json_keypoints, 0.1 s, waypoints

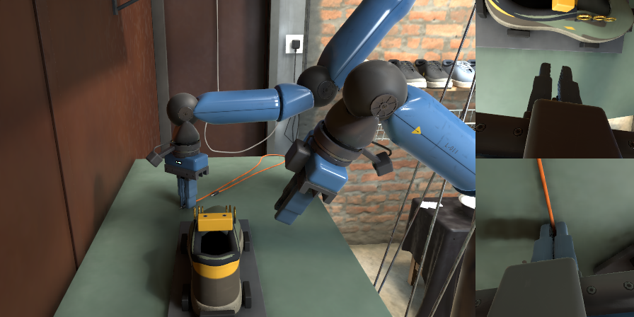R 618 -160 17, 0 0 -100, -75 66 0, 6. L 471 176 153, 38 -32 -87, -20 -94 26, 12. Base. Camera 622 698 431, -13 -93 -34, -99 14 0
{"right": {"points": [618.5, -159.2, 137.4, 628.1, -168.1, 17.4, 608.5, -150.9, 17.4]}, "left": {"points": [425.7, 214.1, 257.5, 467.9, 160.6, 157.4, 474.4, 190.9, 149.1]}, "base": [0.0, 0.0, 0.000]}

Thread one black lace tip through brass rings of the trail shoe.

{"right": {"points": [609.3, -148.9, 174.0, 622.7, -148.4, 54.3, 604.9, -138.5, 54.1]}, "left": {"points": [429.0, 206.0, 254.3, 471.4, 152.8, 154.2, 477.8, 183.1, 145.9]}, "base": [0.7, -0.7, -0.001]}
